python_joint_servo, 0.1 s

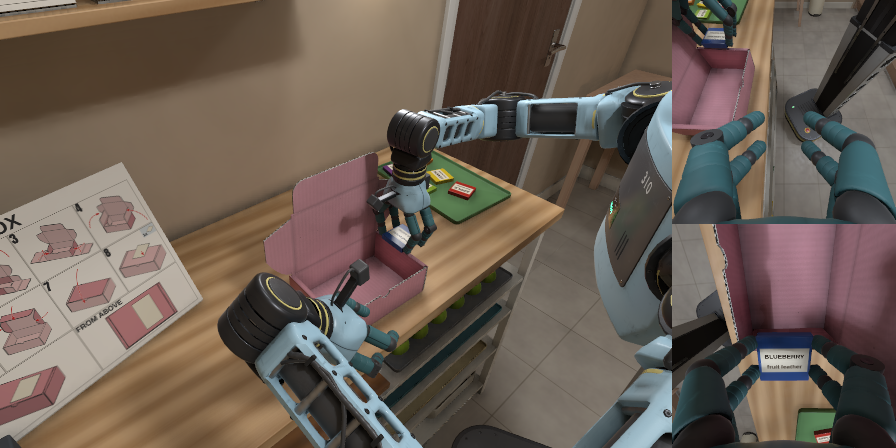R joints 67 29 -69 104 73 -104 100, 438 -80 113, -1 -1 -100, 86 -51 0, 53, tips 19 -34 131, 19 35 131, -19 35 131, -19 -34 131. L joints 39 53 -28 97 110 -105 10, 409 215 165, -33 -63 -70, -89 46 0, 40, tips 19 28 131, 19 -28 131, -19 -28 131, -19 28 131. Torso joints 753. Base. Camera 309 592 659, 30 -73 -61, -93 -38 1
right.servo_j([1.174, 0.510, -1.207, 1.820, 1.273, -1.818, 1.741])
right.gripper.move(0.053)
right.move_thumb(0.019, -0.034, 0.131)
right.move_index(0.019, 0.035, 0.131)
right.move_middle(-0.019, 0.035, 0.131)
right.move_ring(-0.019, -0.034, 0.131)
left.servo_j([0.677, 0.927, -0.495, 1.691, 1.923, -1.836, 0.176])
left.gripper.move(0.040)
left.move_thumb(0.019, 0.028, 0.131)
left.move_index(0.019, -0.028, 0.131)
left.move_middle(-0.019, -0.028, 0.131)
left.move_ring(-0.019, 0.028, 0.131)
torso.move(0.753)
base.move(0.000, 0.000, 0.000)

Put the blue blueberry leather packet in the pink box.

right.servo_j([1.249, 0.234, -1.250, 1.479, 1.229, -1.769, 1.680])
right.gripper.move(0.038)
right.move_thumb(0.019, -0.023, 0.129)
right.move_index(0.019, 0.018, 0.128)
right.move_middle(-0.019, 0.018, 0.128)
right.move_ring(-0.019, -0.017, 0.128)
left.servo_j([0.676, 0.928, -0.494, 1.692, 1.925, -1.836, 0.176])
